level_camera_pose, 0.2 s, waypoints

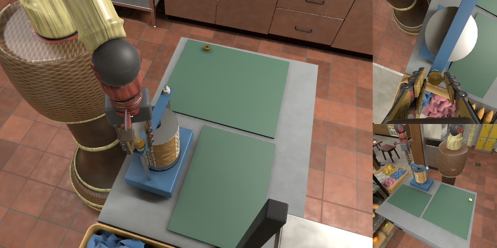R -120 656 371, 0 100 0, 99 0 15, 38. Base. Camera 959, 0 84 54, 100 0 0
R470664343500600500599500515038 B500500500

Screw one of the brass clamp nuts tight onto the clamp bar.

R470664343500600500593500537000
